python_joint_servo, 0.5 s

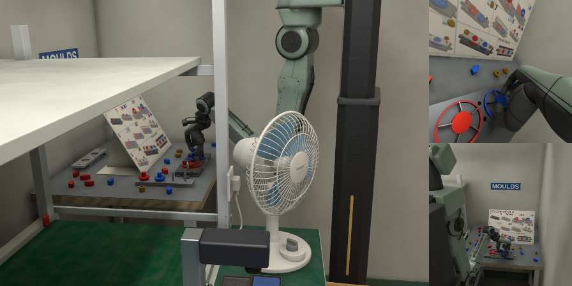R joints 10 2 126 -23 -97 23, 509 -141 840, -5 -6 -100, 73 -69 1, 14, tips 22 33 129, 23 78 131, 8 54 75, -14 52 68. Torso joints 581. Base. Camera -149 1437 1371, 33 -90 -27, -94 -33 -3
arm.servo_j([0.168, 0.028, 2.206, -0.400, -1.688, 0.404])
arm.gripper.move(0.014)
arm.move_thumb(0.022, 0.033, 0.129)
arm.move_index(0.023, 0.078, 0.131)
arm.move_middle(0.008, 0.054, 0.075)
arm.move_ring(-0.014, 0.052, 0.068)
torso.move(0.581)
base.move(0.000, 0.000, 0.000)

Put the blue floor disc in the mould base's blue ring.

arm.servo_j([0.172, 0.021, 2.192, -0.396, -1.666, 0.409])
arm.gripper.move(0.000)
arm.move_thumb(0.023, 0.036, 0.127)
arm.move_index(0.024, 0.072, 0.128)
arm.move_middle(0.008, 0.054, 0.076)
